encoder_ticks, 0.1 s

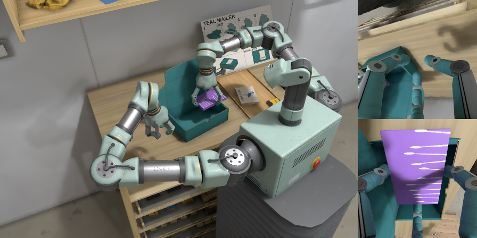R joints 108 18 -102 96 -104 100 78, 483 -42 113, 0 0 -100, -84 55 0, 92, tips 0 -57 147, 46 27 147, -45 26 147. L joints 102 65 -76 127 -108 110 121, 390 253 174, 14 -24 -96, 0 97 -24, 31, tips 0 23 147, 20 -12 147, -20 -12 147. Torso joints 308. Base. Camera -399 680 1061, 61 -40 -68, -58 -81 -5
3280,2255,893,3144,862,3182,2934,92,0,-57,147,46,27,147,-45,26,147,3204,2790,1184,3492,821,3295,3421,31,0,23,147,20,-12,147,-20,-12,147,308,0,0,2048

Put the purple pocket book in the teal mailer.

3249,2156,900,3064,856,3167,2955,77,0,-41,146,27,15,144,-27,17,145,3204,2789,1184,3492,822,3295,3422,31,0,24,147,20,-12,147,-20,-12,147,308,0,0,2048
